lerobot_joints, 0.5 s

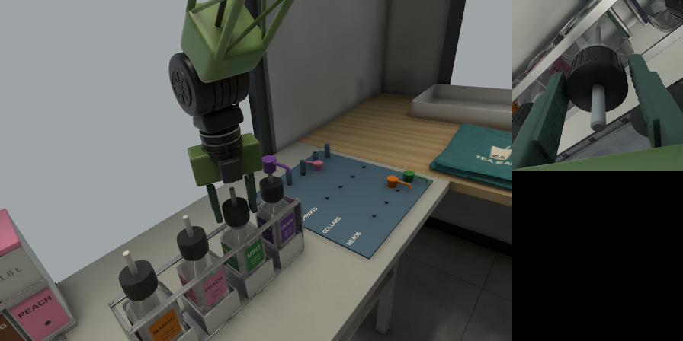R joints -17 35 98 0 47 20, 830 229 169, 1 0 -100, -6 -100 0, 54. Torso joints 543. Base. Camera 392 311 500, 84 -25 -49, -35 -93 -13
{"j1.pos": -16.6, "j2.pos": 34.7, "j3.pos": 97.8, "j4.pos": -0.3, "j5.pos": 47.1, "j6.pos": 20.2, "grip.pos": 52, "t1.pos": 543.0, "forward.pos": 0.0, "left.pos": 0.0, "turn_left.pos": 0.0}

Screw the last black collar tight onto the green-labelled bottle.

{"j1.pos": -16.5, "j2.pos": 34.7, "j3.pos": 97.9, "j4.pos": 0.2, "j5.pos": 47.0, "j6.pos": -26.9, "grip.pos": 52, "t1.pos": 543.1, "forward.pos": 0.0, "left.pos": 0.1, "turn_left.pos": 0.0}
